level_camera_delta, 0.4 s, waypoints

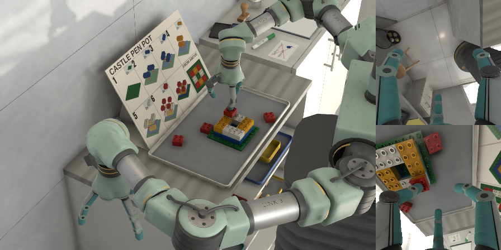R 124 1279 1624, -2 99 11, -23 -12 97, 71, tips 0 -44 146, 38 22 146, -37 21 146. L -170 1112 971, 0 100 0, 31 0 95, 142, tips 0 82 147, 71 -41 147, -71 -41 147. Base. Camera 2171, 0 65 76, 100 0 0

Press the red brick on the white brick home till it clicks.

R501517499501500500501t500500500i500500500m500500500 L501500498500500500500 B500500500
